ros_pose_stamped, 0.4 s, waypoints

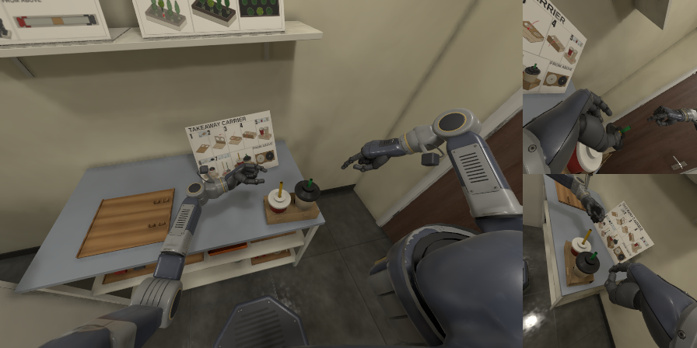R 409 -451 283, 0 0 -100, 72 69 0, 0, tips 33 78 95, 29 110 122, 6 40 64, -10 37 59, -22 37 55. L 515 -125 237, -42 -91 1, -91 42 2, 20, tips 15 -22 124, 15 -71 125, 6 -43 73, -10 -41 64, -22 -40 58. Base. Camera 109 -21 719, 64 -16 -75, -24 -97 0
right_pose: {position: {x: 0.4094, y: -0.4506, z: 0.2834}, orientation: {x: -0.392, y: -0.920, z: 0.001, w: 0.001}}
right_gripper: {position: 0.0000}
right_thumb: {thumb_x: 0.0332, thumb_y: 0.0777, thumb_z: 0.0946}
right_index: {index_x: 0.0288, index_y: 0.1099, index_z: 0.1216}
right_middle: {middle_x: 0.0056, middle_y: 0.0401, middle_z: 0.0636}
right_ring: {ring_x: -0.0095, ring_y: 0.0374, ring_z: 0.0591}
right_little: {little_x: -0.0218, little_y: 0.0373, little_z: 0.0548}
left_pose: {position: {x: 0.5150, y: -0.1251, z: 0.2365}, orientation: {x: 0.384, y: -0.589, z: 0.377, w: 0.603}}
left_gripper: {position: 0.0201}
left_thumb: {thumb_x: 0.0147, thumb_y: -0.0221, thumb_z: 0.1239}
left_index: {index_x: 0.0151, index_y: -0.0712, index_z: 0.1249}
left_middle: {middle_x: 0.0060, middle_y: -0.0434, middle_z: 0.0728}
left_ring: {ring_x: -0.0098, ring_y: -0.0412, ring_z: 0.0640}
left_little: {little_x: -0.0217, little_y: -0.0399, little_z: 0.0578}
base: {forward: 0.0000, left: 0.0000, turn_left: 0.000}

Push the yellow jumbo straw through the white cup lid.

right_pose: {position: {x: 0.4093, y: -0.4504, z: 0.2833}, orientation: {x: -0.392, y: -0.920, z: 0.001, w: 0.000}}
right_thumb: {thumb_x: 0.0331, thumb_y: 0.0777, thumb_z: 0.0953}
right_index: {index_x: 0.0287, index_y: 0.1094, index_z: 0.1214}
right_middle: {middle_x: 0.0056, middle_y: 0.0401, middle_z: 0.0635}
right_ring: {ring_x: -0.0095, ring_y: 0.0375, ring_z: 0.0592}
right_little: {little_x: -0.0215, little_y: 0.0374, little_z: 0.0551}
left_pose: {position: {x: 0.5408, y: -0.0686, z: 0.2648}, orientation: {x: 0.383, y: -0.589, z: 0.377, w: 0.604}}
left_thumb: {thumb_x: 0.0149, thumb_y: -0.0215, thumb_z: 0.1239}
left_index: {index_x: 0.0150, index_y: -0.0709, index_z: 0.1248}
left_middle: {middle_x: 0.0065, middle_y: -0.0432, middle_z: 0.0742}
left_ring: {ring_x: -0.0098, ring_y: -0.0404, ring_z: 0.0650}
left_little: {little_x: -0.0216, little_y: -0.0397, little_z: 0.0593}
base: {forward: 0.0000, left: -0.0002, turn_left: 0.000}
